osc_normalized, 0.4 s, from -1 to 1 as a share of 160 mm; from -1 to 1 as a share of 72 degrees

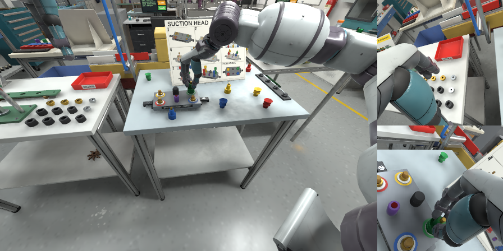R 670 -408 77, -1 0 -100, 100 6 -1, 7, tips 21 44 153, 33 72 154, 9 72 154. L 768 -45 265, 0 0 -100, -100 0 0, 119, tips 22 14 152, 30 -130 154, 6 -130 154. Base. Camera 240 -50 374, 55 -44 -71, -62 -78 0

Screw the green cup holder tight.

[0.000, 0.006, -0.001, 0.000, -0.006, -0.525, 1.00, 0.000, 0.000, 0.000, 0.000, 0.000, 0.000, 0.000, 0.000, 0.000, 0.000, 0.000, 0.000, 0.000, 0.000, 0.000, -1.00, 0.000, 0.000, 0.000, 0.000, 0.000, 0.000, 0.000, 0.000, 0.000, 0.000, 0.000, 0.000]
